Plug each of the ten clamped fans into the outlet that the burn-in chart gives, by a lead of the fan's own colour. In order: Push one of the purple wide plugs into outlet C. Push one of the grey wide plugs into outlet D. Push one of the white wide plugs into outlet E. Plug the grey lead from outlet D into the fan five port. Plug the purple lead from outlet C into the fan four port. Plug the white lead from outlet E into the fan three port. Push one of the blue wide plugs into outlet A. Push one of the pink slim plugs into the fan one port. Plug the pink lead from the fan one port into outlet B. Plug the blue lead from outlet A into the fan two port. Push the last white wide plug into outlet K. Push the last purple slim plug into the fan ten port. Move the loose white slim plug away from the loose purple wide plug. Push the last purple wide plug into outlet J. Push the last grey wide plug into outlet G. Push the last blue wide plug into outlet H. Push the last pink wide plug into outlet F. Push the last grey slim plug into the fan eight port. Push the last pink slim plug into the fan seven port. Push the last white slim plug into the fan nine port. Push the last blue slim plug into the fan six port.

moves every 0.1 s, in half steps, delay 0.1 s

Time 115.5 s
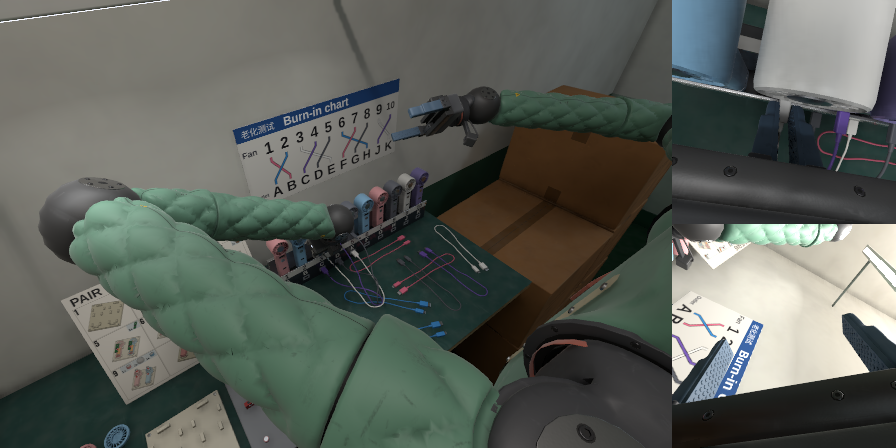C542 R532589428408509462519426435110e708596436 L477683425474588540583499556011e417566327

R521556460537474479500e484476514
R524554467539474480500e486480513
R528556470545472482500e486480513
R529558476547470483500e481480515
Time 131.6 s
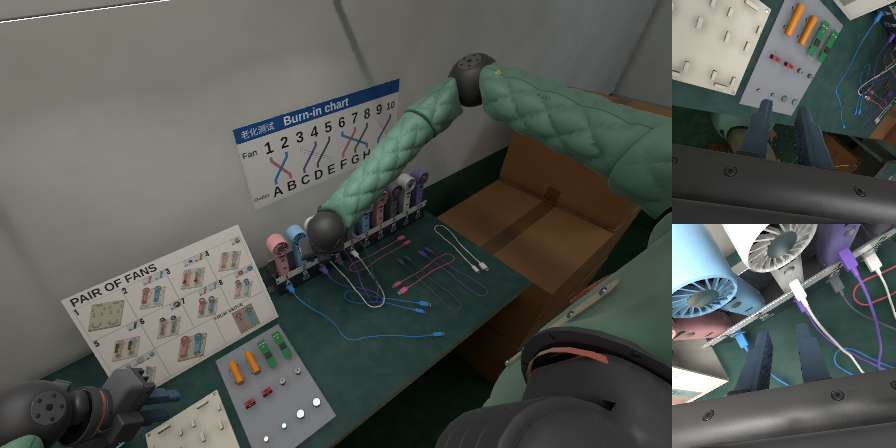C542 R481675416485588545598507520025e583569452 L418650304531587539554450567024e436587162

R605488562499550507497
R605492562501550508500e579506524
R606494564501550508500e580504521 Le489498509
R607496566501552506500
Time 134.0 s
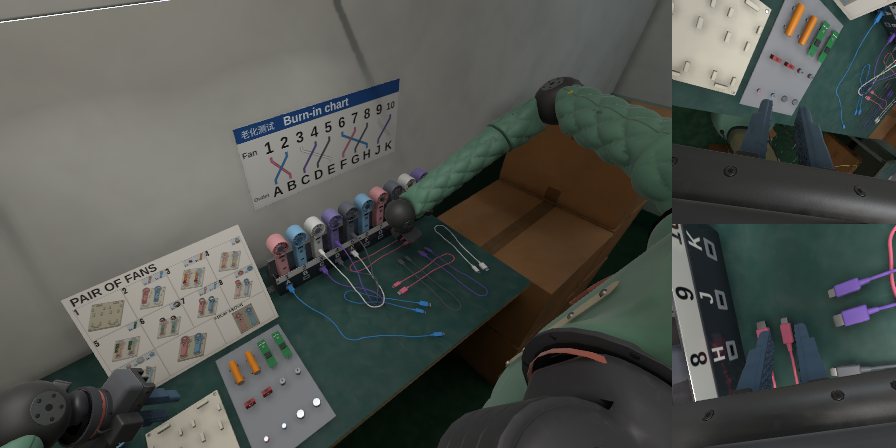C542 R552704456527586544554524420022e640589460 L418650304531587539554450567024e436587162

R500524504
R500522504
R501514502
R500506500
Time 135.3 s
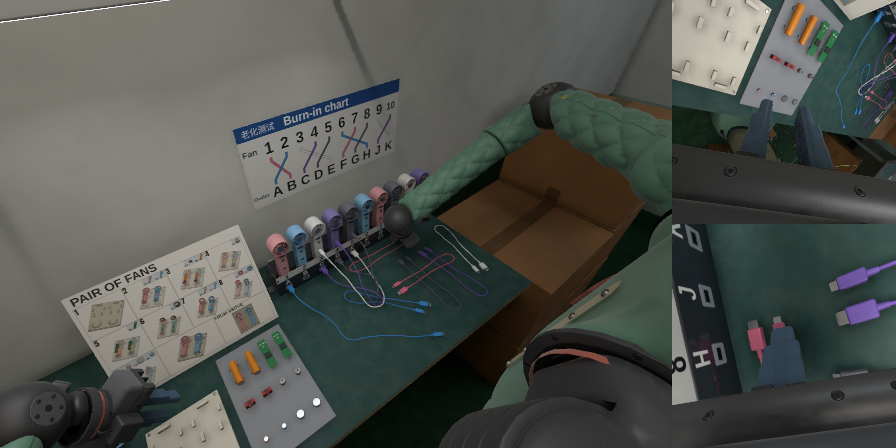C542 R551708457528586544554524419000e638591460 L418650304531587539554450567024e436587162

hold
R503502501501500502521
hold
hold
hold
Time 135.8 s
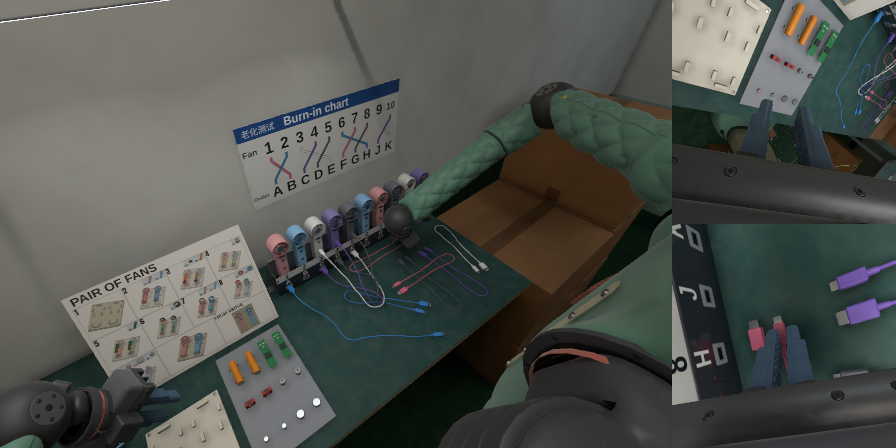C542 R551709457527586544554524419021e638592460 L418650304531587539554450567024e436587162

R502488499
R502472499
R502458499
R504456498
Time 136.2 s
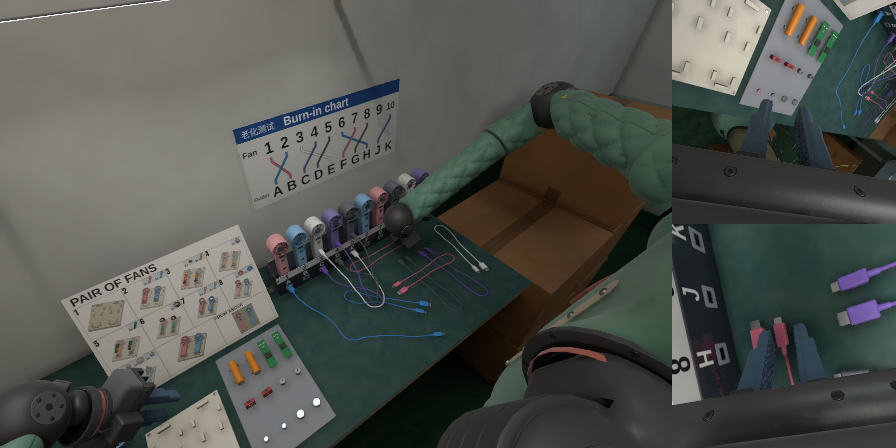C542 R551705458527586544554525419021e640589460 L418650304531587539554450568024e436587161

R504468498
R503484501
hold
R502498499
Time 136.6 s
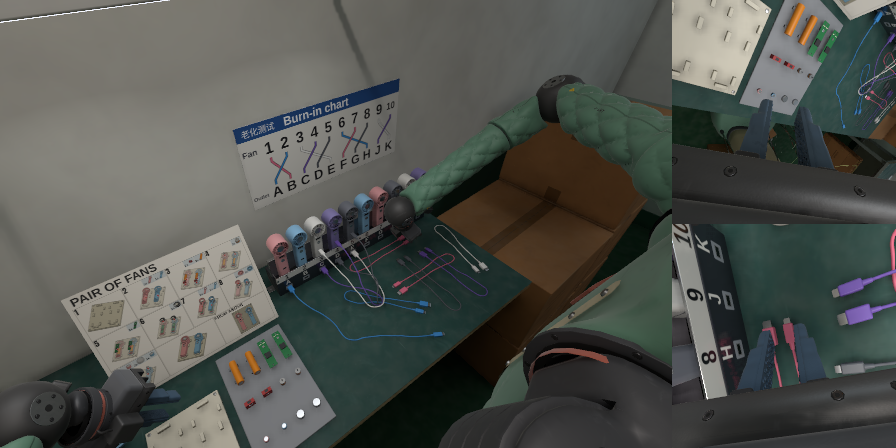C542 R551700457527586544554525419021e641587460 L418650304531587539554450567024e436587162

hold
R504506498
R504524498
R502536499
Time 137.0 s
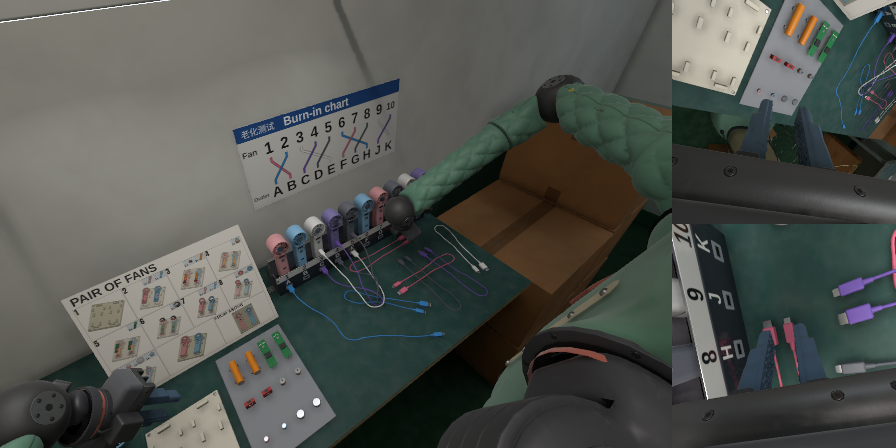C542 R551701457527586544554524419021e640589460 L418650304531587539554450567024e436587162

R499536503
R498526505e478514499
R499514503
hold
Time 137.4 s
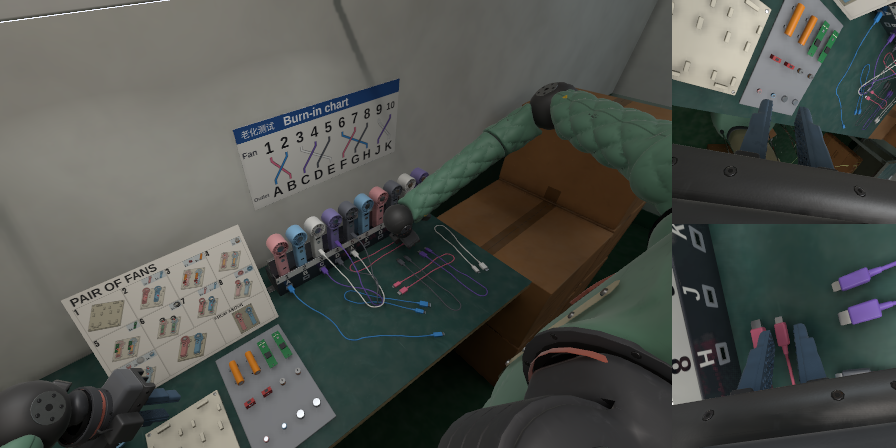C542 R550708458527586544554524419021e638591460 L418650304531587539554450568024e436587162

hold
R504496500500500500479
hold
hold
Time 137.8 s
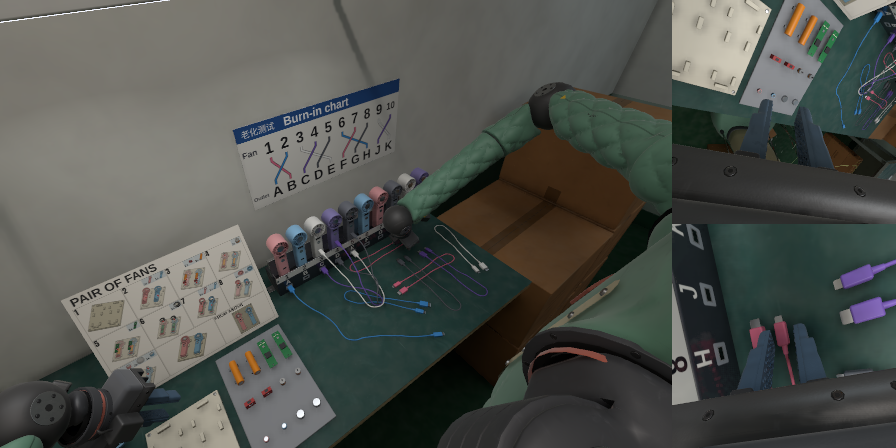C542 R550709458527586544554524419012e638591460 L418650304531587539554450567024e436587162

R502502499
hold
hold
hold
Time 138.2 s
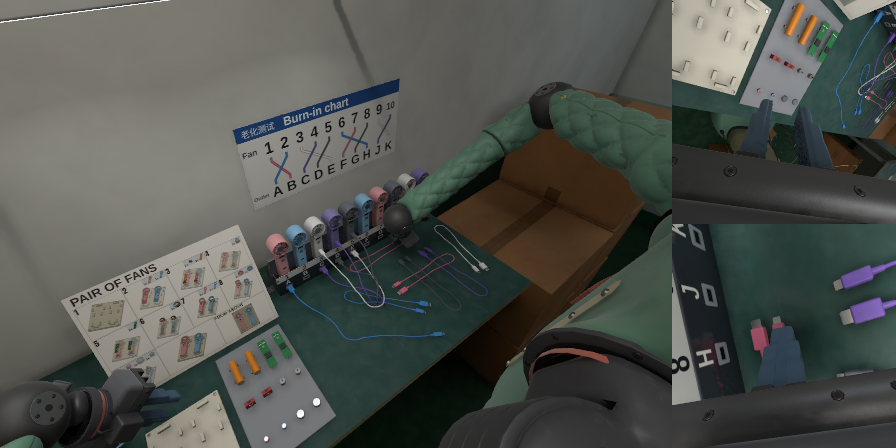C542 R550708458527586544554525419000e637591460 L418650304531587539554450567024e436587162

hold
hold
hold
R504502498500500500521
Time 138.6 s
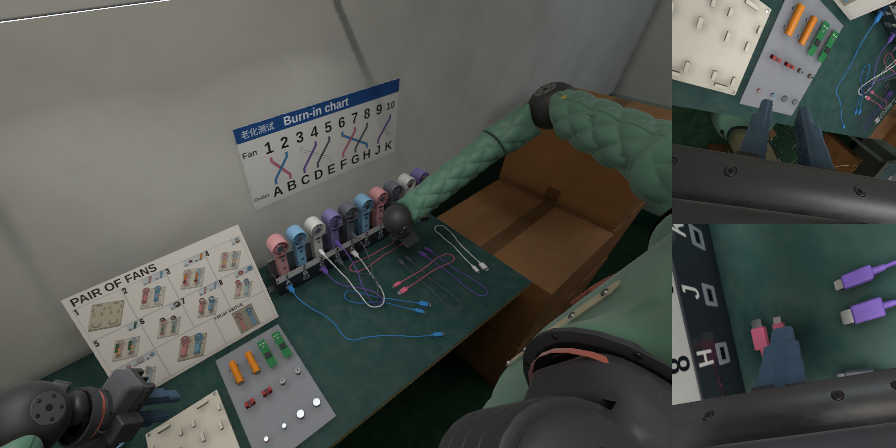C542 R550708458527585544554525419000e637591460 L418650304531587539554450567024e436587162

hold
hold
hold
hold
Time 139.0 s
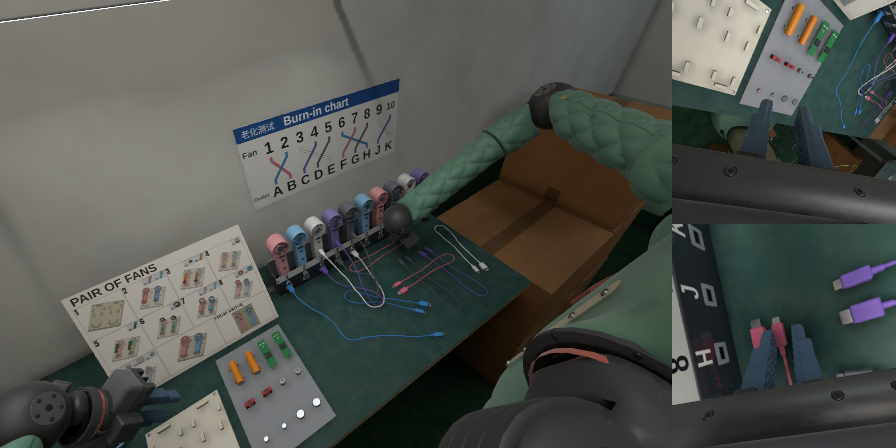C542 R550709458528585544554525419021e637592460 L418650304531587539554450568024e436587162

hold
R502488499
R503472501
R503460501
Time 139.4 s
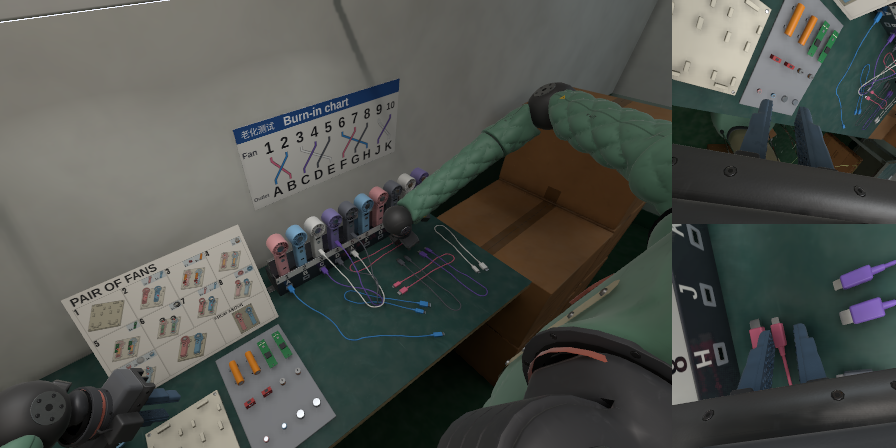C542 R550707458527585544554524419021e638590460 L418650304531587539554450567024e436587162

R502456499
R502466499
R502484499
hold
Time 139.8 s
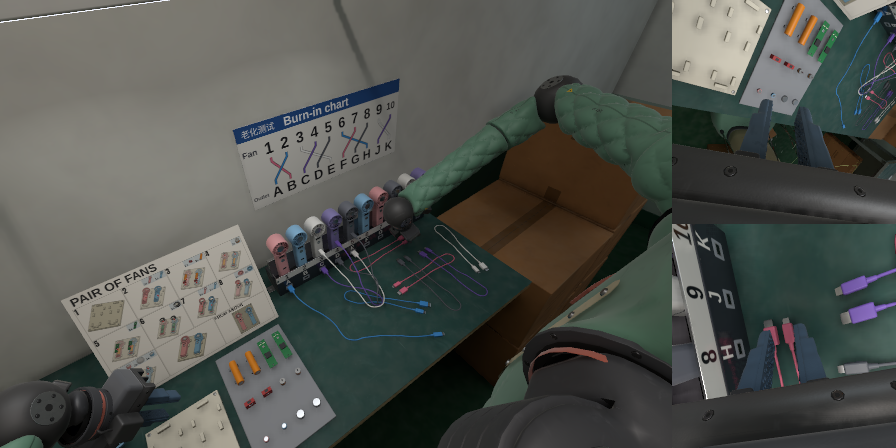C542 R550700458527585544554525419021e640587460 L418650304531587539554450567024e436587162

hold
hold
hold
R520500504507498506500
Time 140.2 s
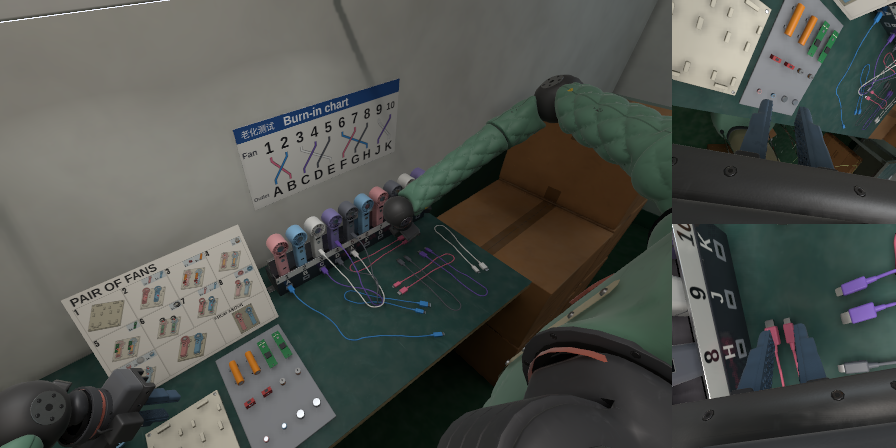C542 R550700458527585544554524419021e640587460 L418650304531587539554450567024e436587162

R535504510513498509500
R538514516513500509500
R527526516510500508500
R510532513e491514500
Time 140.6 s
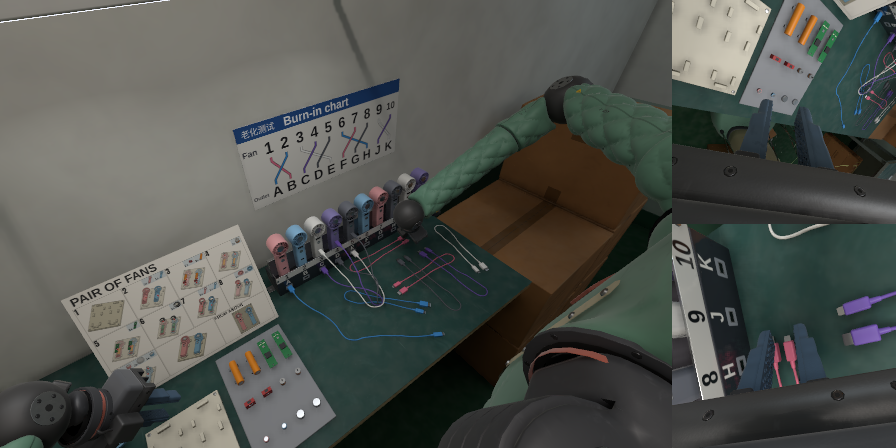C542 R557703461522583552552535422021e647589460 L418650304531587539554450567024e436587161

R494530505503500501500
R480516496
R476506485
R474498481
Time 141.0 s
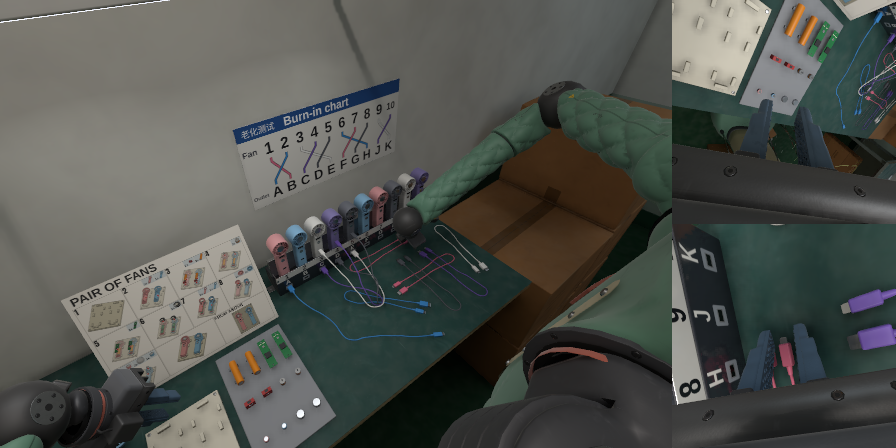C542 R553708460522582552552536423021e642591460 L418650304531587539554450568024e436587162

R479498483
R489498490
R498500496
R502500499
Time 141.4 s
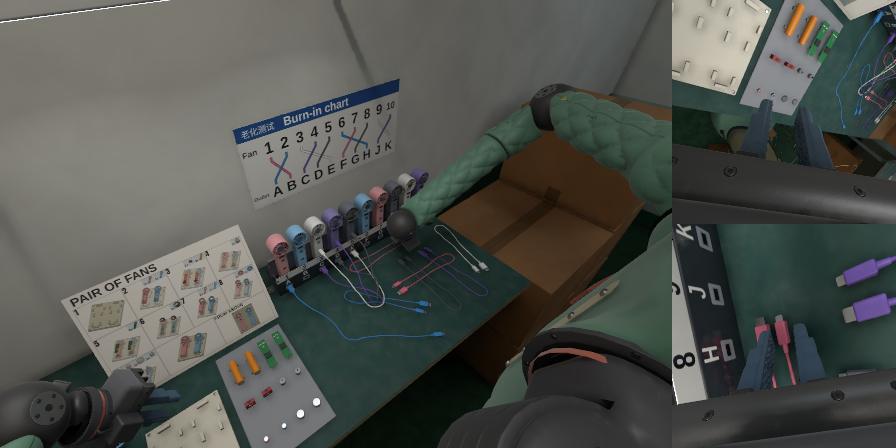C542 R550708458522582552552536422021e638592460 L418650304531587539554450567024e436587162

R502500499500500500479
hold
hold
hold
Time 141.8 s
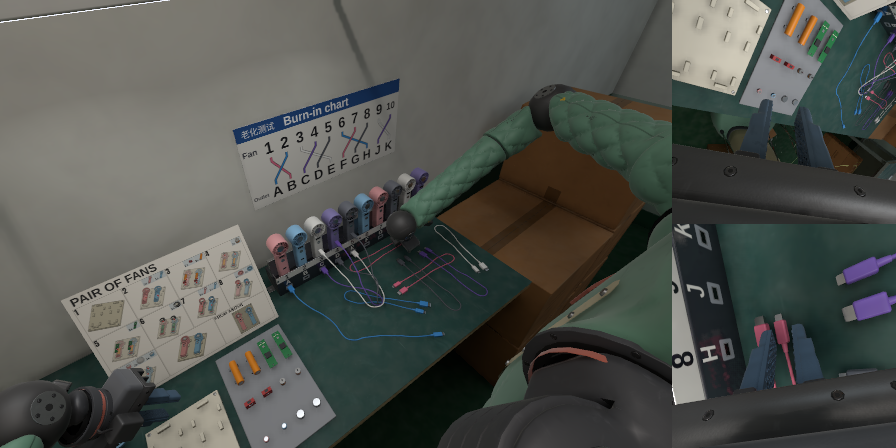C542 R549708458522582552552536422000e638593460 L418650304531587539554450567024e436587162

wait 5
R503498501
hold
hold
hold
R500482500499496498500
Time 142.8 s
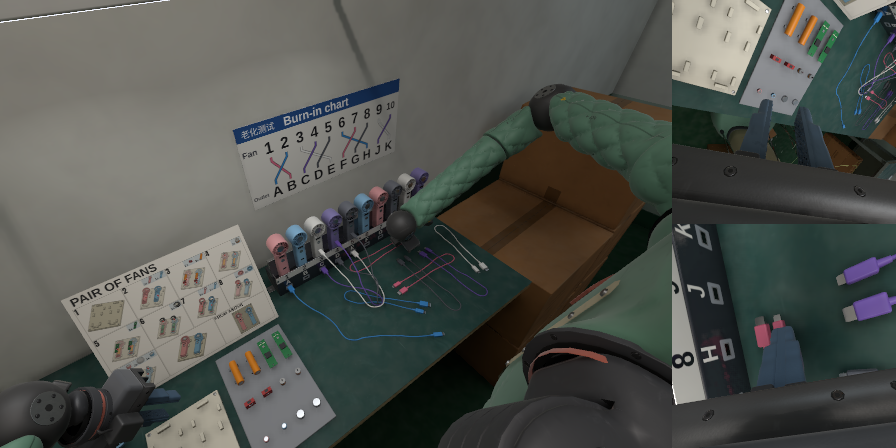C542 R550708458522582552552536422000e638593460 L418650304531587539554450567024e436587162

R497470497495488494518
R490470493492474482500
R484482490489462472500
R479490488489454466500
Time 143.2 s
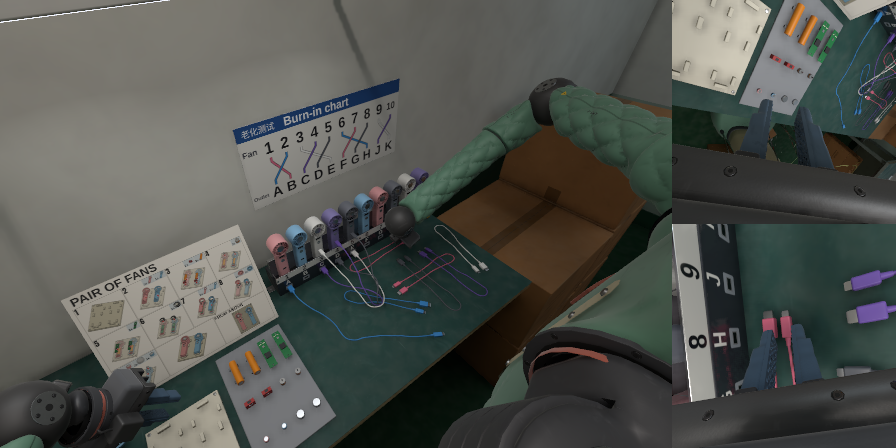C542 R547704457523583552569524432018e635587461 L418650304531587539554450568024e436587161

R478494490491452465500e428472500
R480502494495456469500e437490498
R484512499499466474500e463522497
R493528499500480485500e480542496
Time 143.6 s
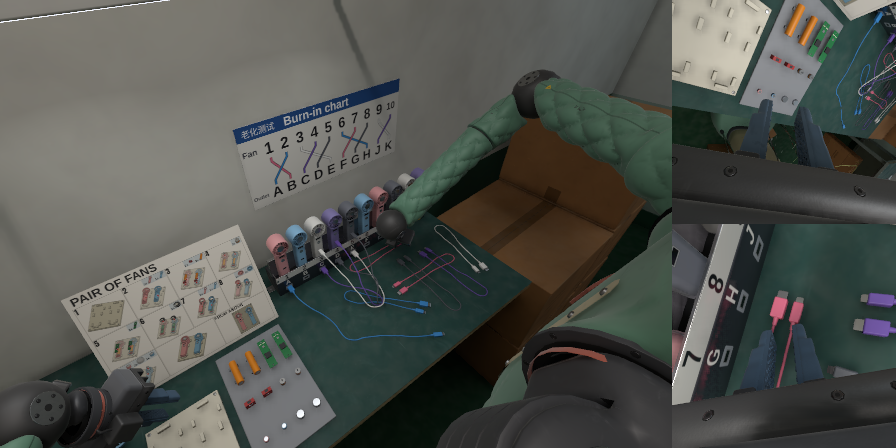C542 R542705456525579556590502457018e624585461 L418650304531587539554450567024e436587162

R498532501
R503522501
R502508499500500500482
hold
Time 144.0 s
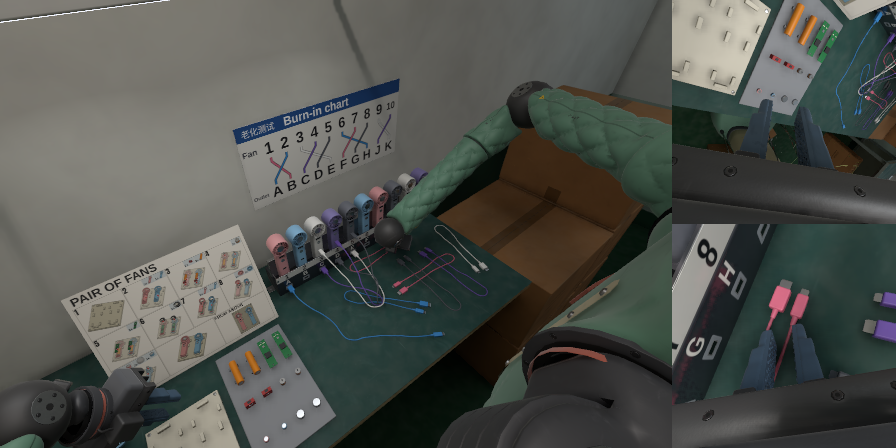C542 R542710456525579556592500460018e623590460 L418650304531587539554450567024e436587162

hold
hold
hold
hold
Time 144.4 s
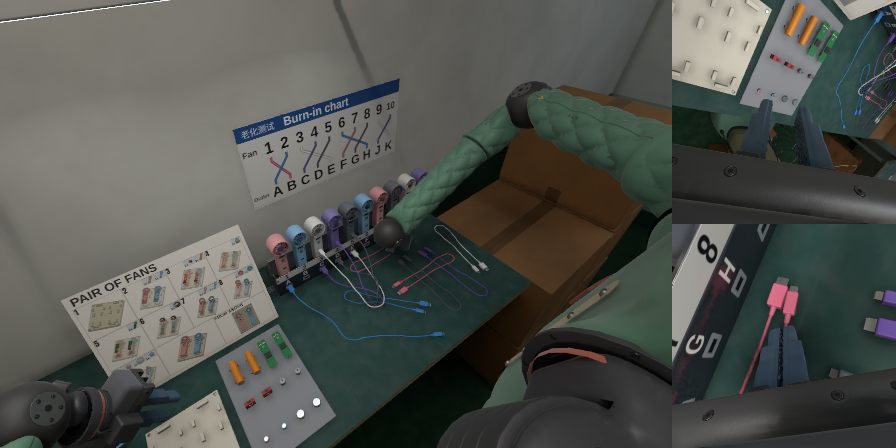C542 R542710456525579556592499460002e623590460 L418650304531587539554450567024e436587161

R509490496501510502500
R518484492501522502500
R529486491500536500500
R536490492500550500500
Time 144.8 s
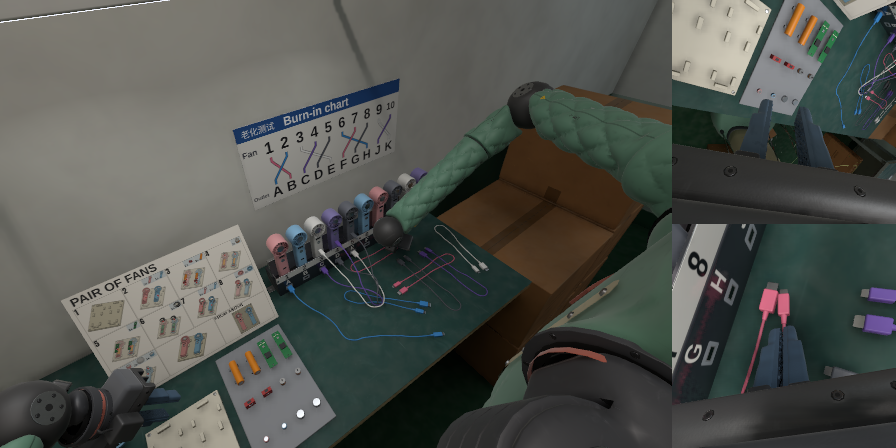C542 R545708455533579552585500447002e624591460 L418650304531587539554450567024e436587162

R546494495500556500500
R552500498500552500500
R549508502500538500500
R538512507500522500514
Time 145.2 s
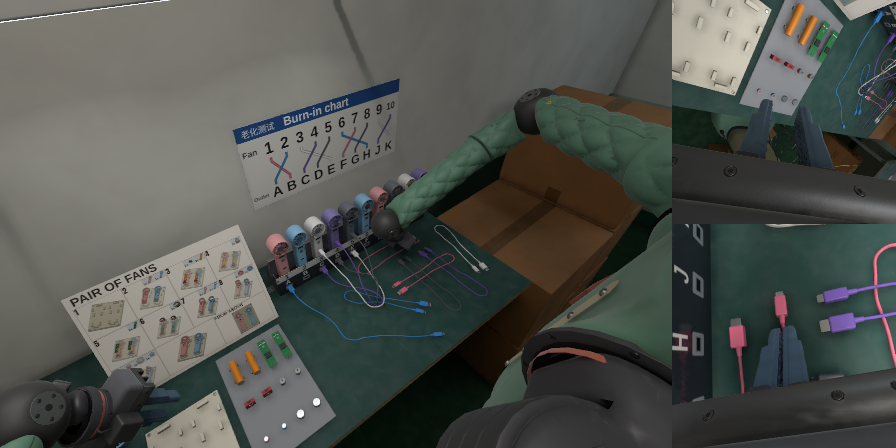C542 R555708454549579537560500420002e631595460 L418650304531587539554450567024e436587162

R520508506
R507502501500502500500
hold
R502494499
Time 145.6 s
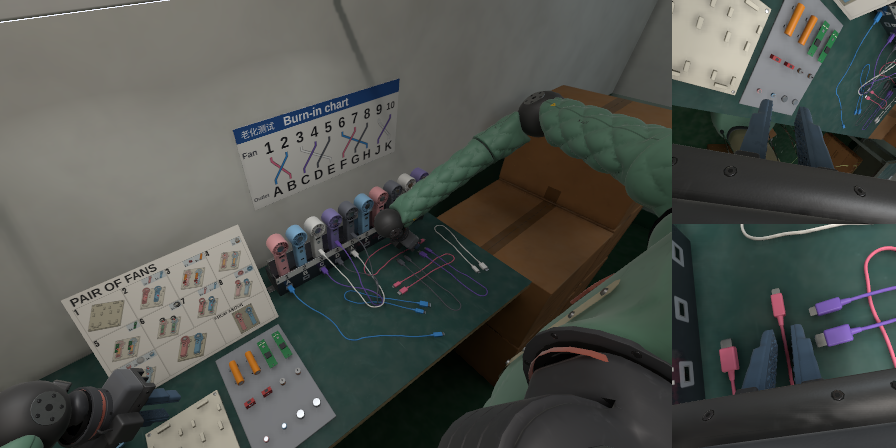C542 R557709455551579535556500417016e632596460 L418650304531587539554450567024e436587161

R502480499
R505464502498500501503
R518456511493500510500
R531456521488500517500
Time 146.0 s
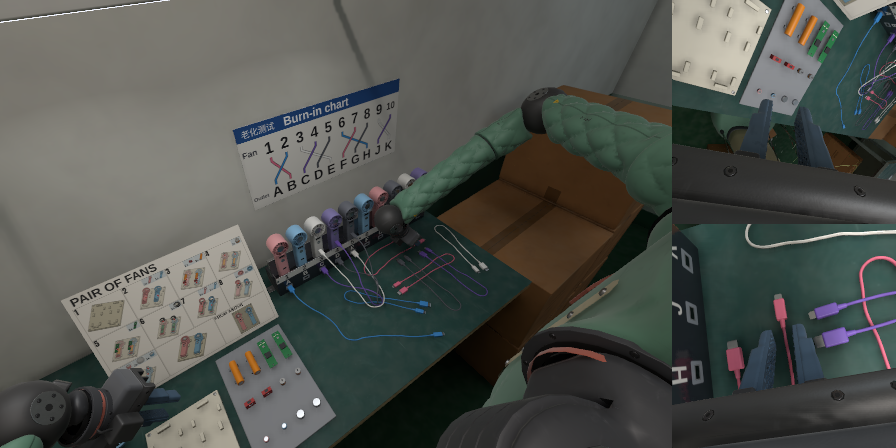C542 R558703456548581533556500417019e638593460 L418650304531587539554450567024e436587162

R539470522487500519500e573474497
R533486520490500516500
R519494513493500510500
R506500504497500503503
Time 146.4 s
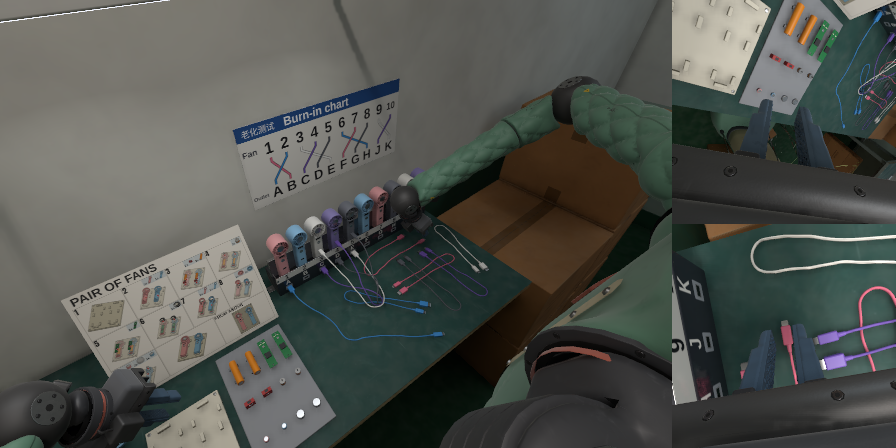C542 R564700460539588527557500418019e652588459 L418650304531587539554450568024e436586161

hold
hold
hold
hold
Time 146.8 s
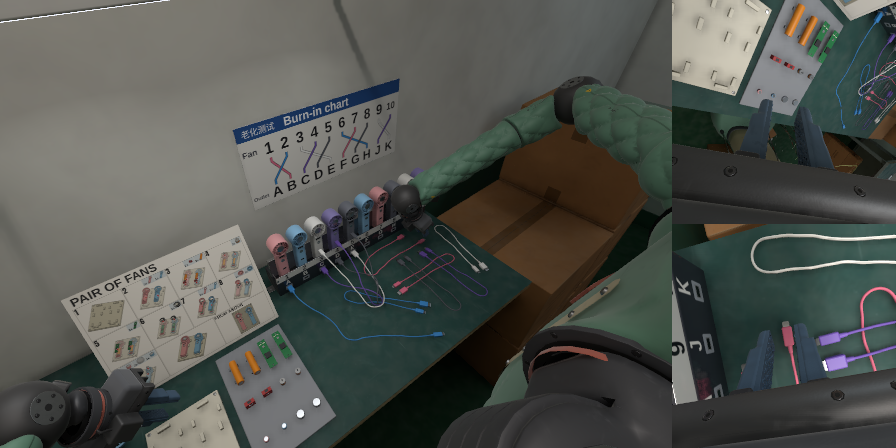C542 R564700460539588527557500418022e652588459 L418650304531587539554450567024e436587162

R501516497500502500500
R497536497500504500500
R497544497
R500538500
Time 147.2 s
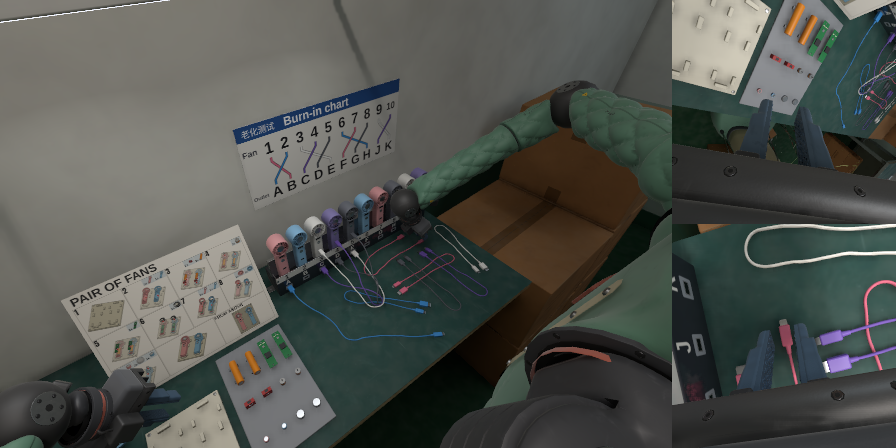C542 R563706459540588526555500417022e649592459 L418650304531587539554450567024e436586162

R502524499
R502508499501500502478
hold
R504498498
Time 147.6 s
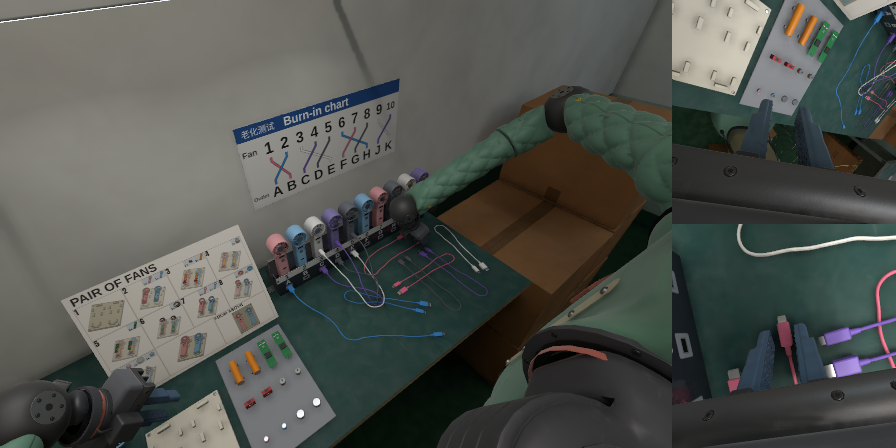C542 R563710460539588526555500416019e648594459 L418650304531587539554450567024e436587162

hold
hold
hold
R502494499
R502476499500496500500
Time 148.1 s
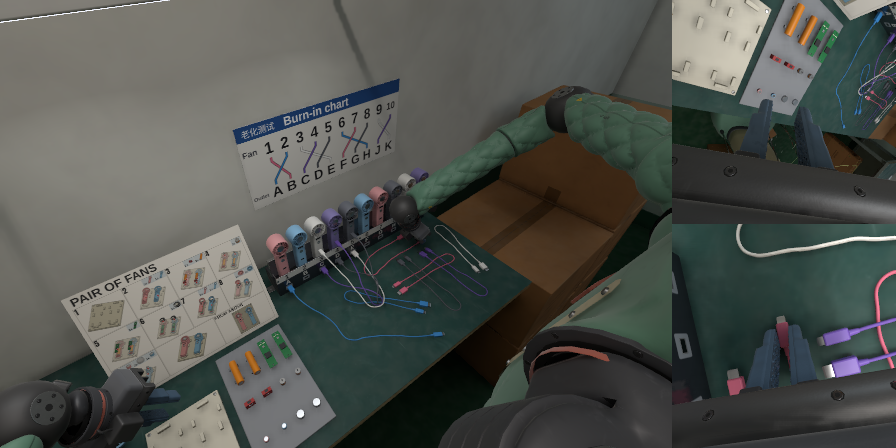C542 R563709459539588526555500417011e649594459 L418650304531587539554450567024e436587162

R503452497500494500500
R505420491500492500500
R506400484500492500500e517446503
R504382476500492500500
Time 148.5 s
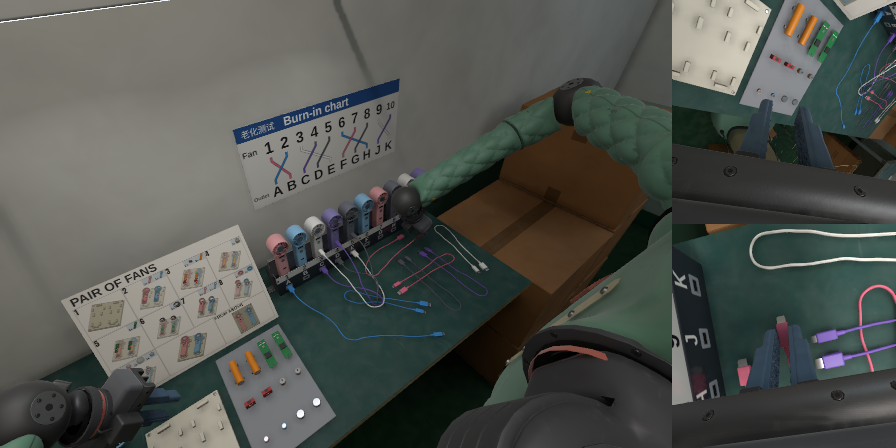C542 R564694458537588529560501420011e653585459 L418650304531587539554450567024e436587161

R502380471499492498500
R502374466501494497500
R501370464501494497500e508440499
R501368464501494497500e508436499
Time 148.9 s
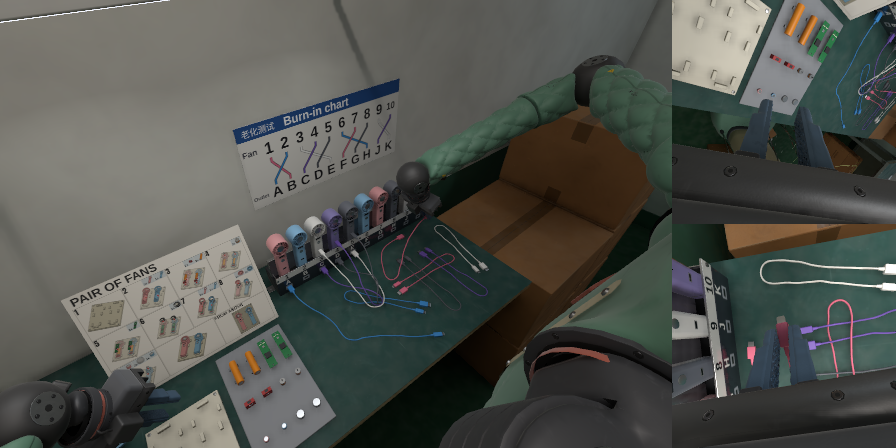C542 R563667451536588531564501423011e659573458 L418650304531587539554450567024e436587162

R502368466501492497500e505442496
R501366469501488497500e506440495
R502366471500484496500e504438494
R502362475502480495500e503434492
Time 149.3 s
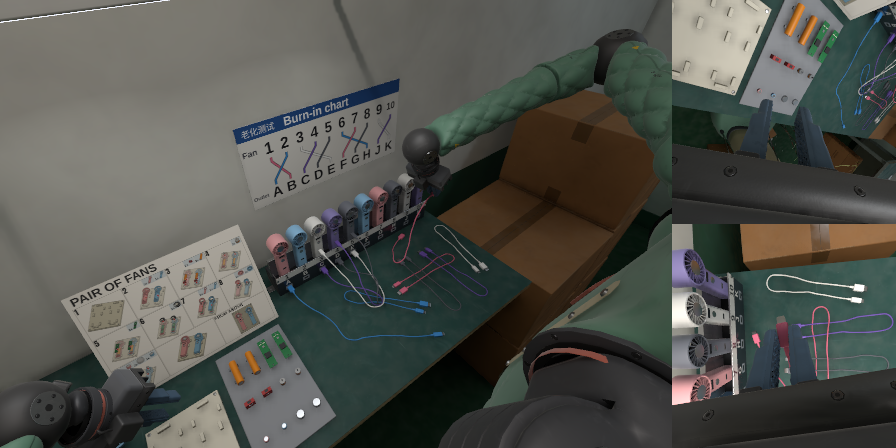C542 R563639444534587535571500430011e662559457 L418650304531587539554450567024e436587162

R502362479505476496500e506434489
R497362484505472496500e505436487
R494364481505468496500e502436486
R487370471503462497500e498436486
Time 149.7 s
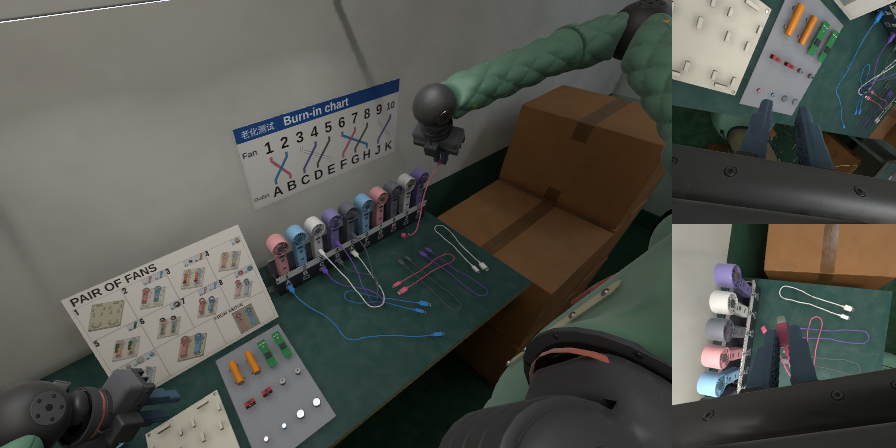C542 R562609440528585545584500446011e665545453 L418650304531587539554450567024e436587162

R475374459504458498500e487436486
R460386441502454499500e471438489
R450402424500452500500e455442492
R438420407500450500500e434444495
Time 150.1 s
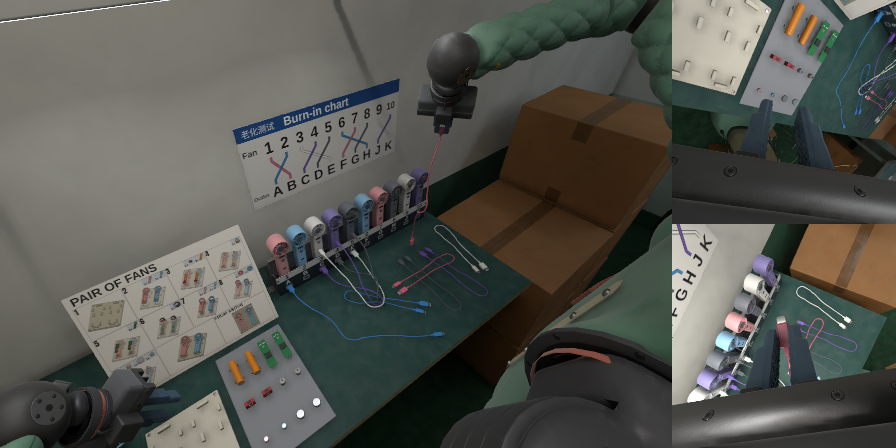C542 R553585427512584553597500478011e661531451 L418650304531587539554450567024e436587162

R433442396498454501500e417450496
R427464388496460500500e395456497
R429484387494470501500e384454491
R431510386496482500500e370432475
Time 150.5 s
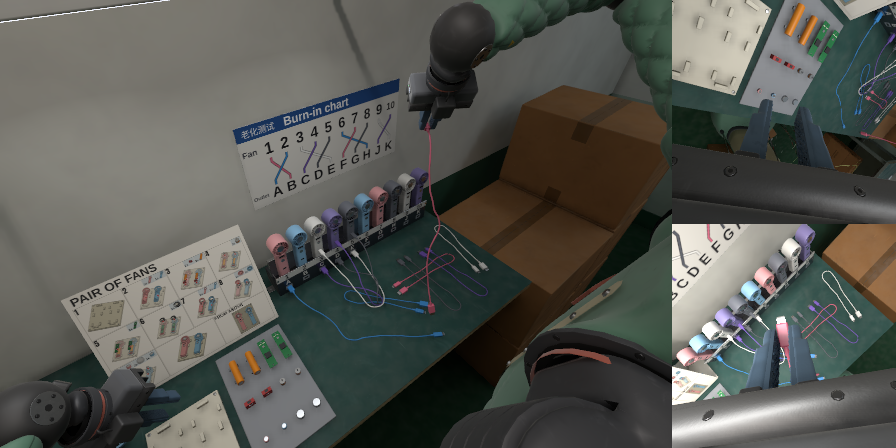C542 R537577405497585553600499507011e641520449 L418650304531587539554450568024e436587162

R433536392e356442473
R427564417496498502500e352488484
R420586449494498501500e362530497
R418598484494496501500e383554505
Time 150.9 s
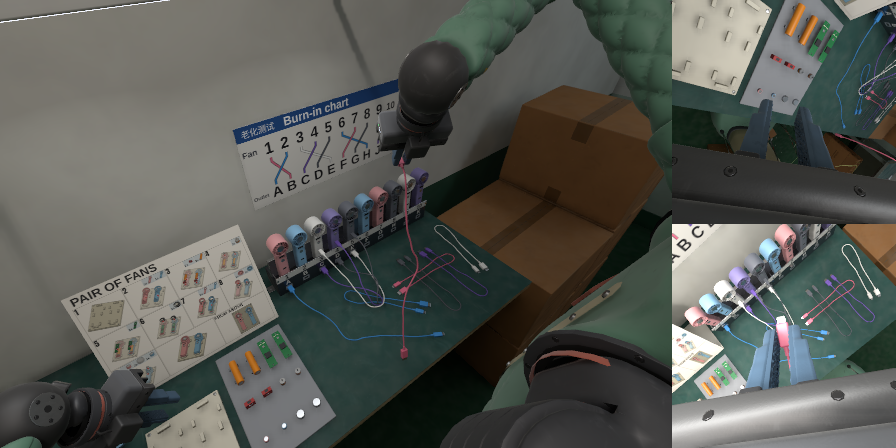C542 R520589387495586551599499511011e611514445 L418650304531587539554450567024e436587162

R417606507496494502500e399568509
R418606522497494503500e415574510
R418604528496492502500e425576508
R420602532498490501500
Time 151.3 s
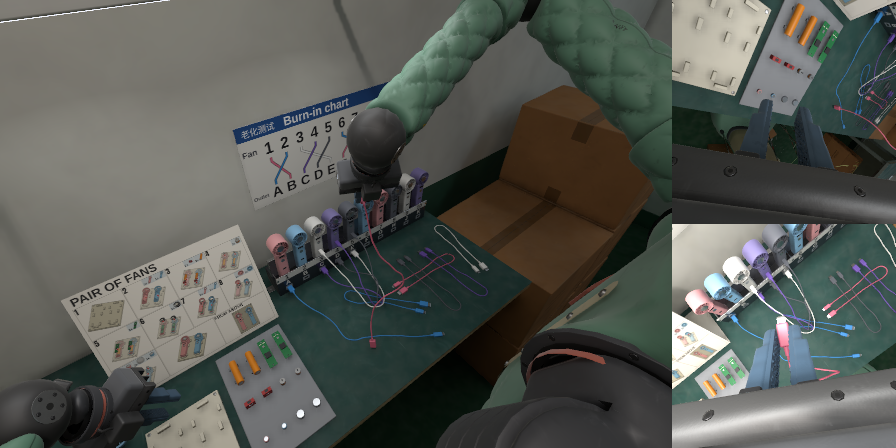C542 R502611390493587548599499515011e594527447 L418650304531587539554450568024e436587162

R421604534499490503500
R421606534499488503500
R424604535498488501500
R426606529498486501500
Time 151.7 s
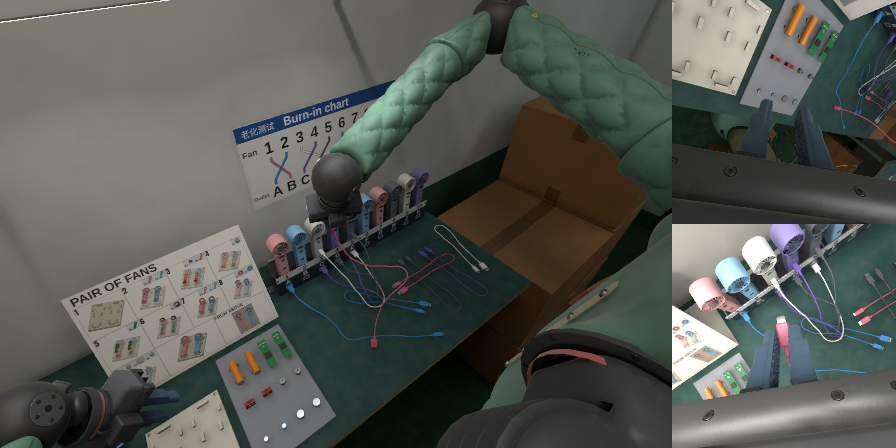C542 R484634397490588546597499524011e582543448 L418650304531587539554450568024e436587162

R427606524499482503500e446572492
R430606514499478503500
R432608505498474501500
R438606499501470502500
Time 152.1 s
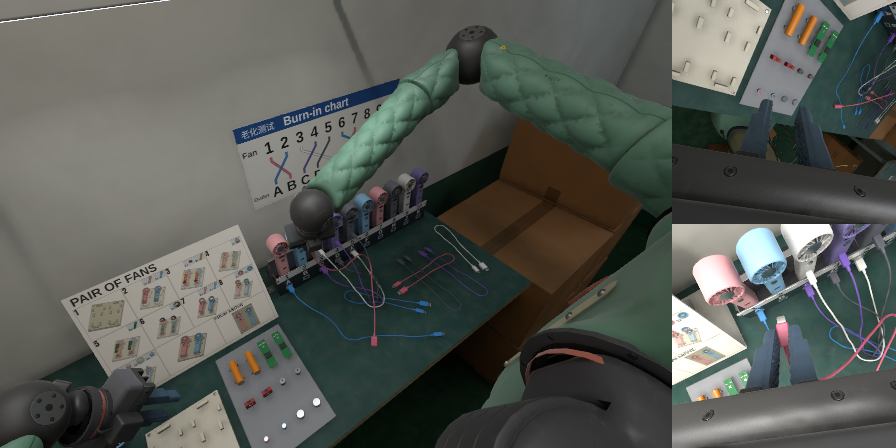C542 R468657400483589543592499539011e571557446 L418650304531587539554450568024e436587162

R444602497501470502500
R452590502501476502500e468588488
R460580509501482502500
R472564520499490503500
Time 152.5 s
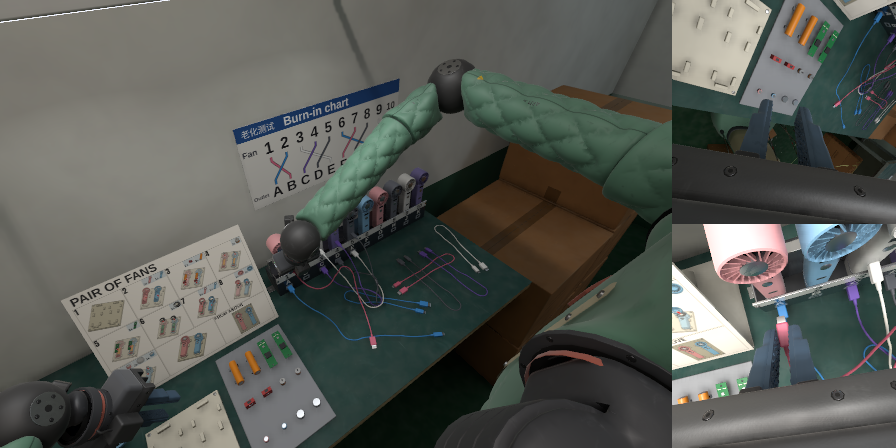C542 R457677400475588539584499555011e565573443 L418650304531587539554450567024e436587162

R483544525
R495524518
hold
hold
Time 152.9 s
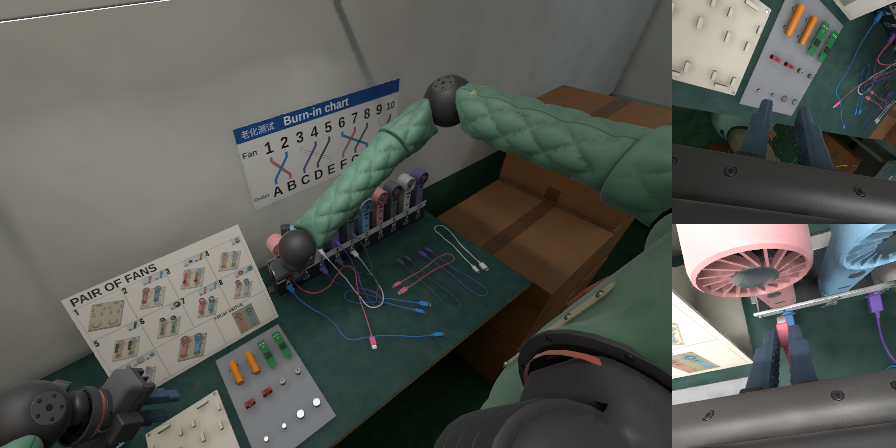C542 R454684404474588539583500556011e564577443 L418650304531587539554450567024e436587161

hold
R501498506
R500498513
R498498514
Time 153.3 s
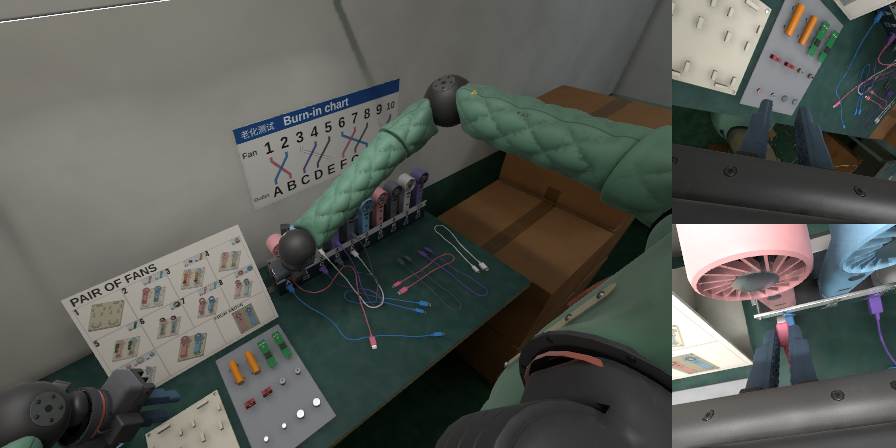C542 R454684405474588539583500556011e564577443 L418650304531587539554450567024e436587162

R496496511
R495496509
R495496509
R494498511
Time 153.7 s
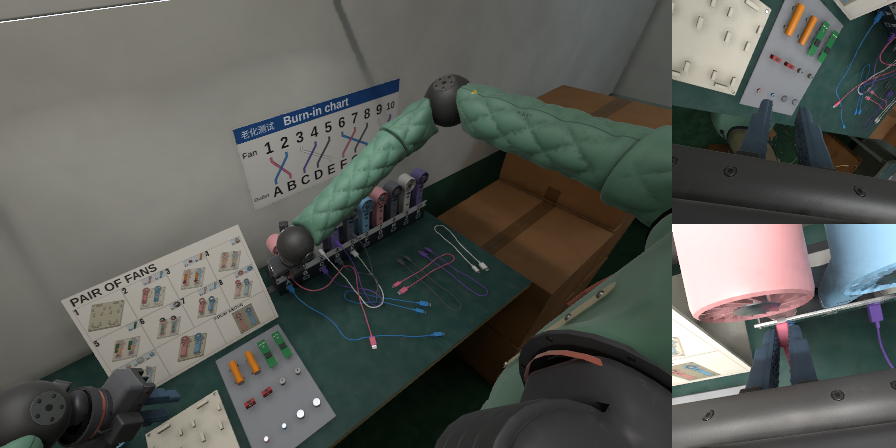C542 R452684407474588539583500556011e564577443 L418650304531587539554450567024e436587161

R492498517
R492498517
R494498511
R501498502
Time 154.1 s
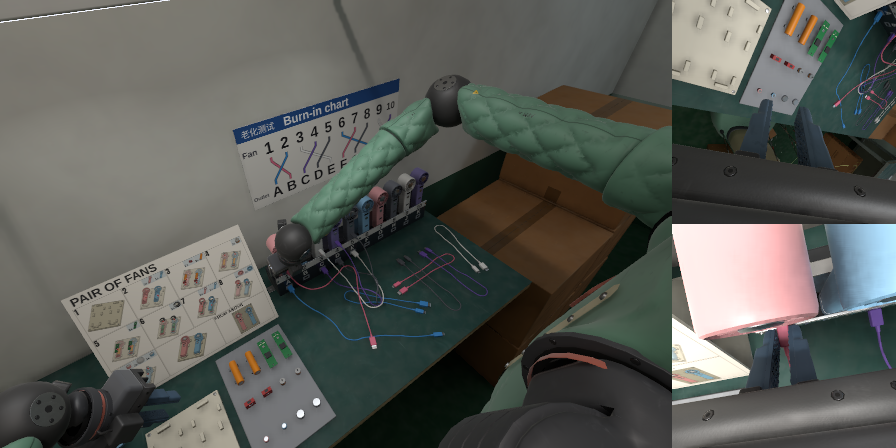C542 R452684408474589538583500556011e564578443 L418650304531587539554450567024e436587162

R504498498
R505498496
hold
hold
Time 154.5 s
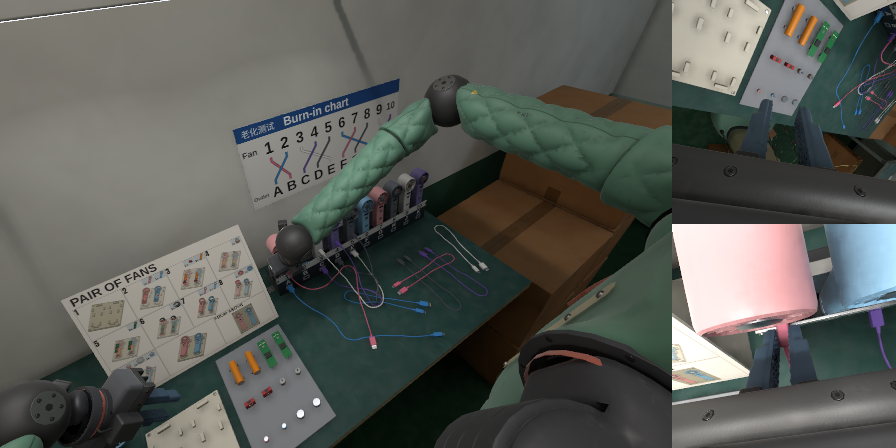C542 R452684408473588539583500556011e564577443 L418650304531587539554450568024e436587162

R501498502
R500498504
R498498505
R498498505500498500510
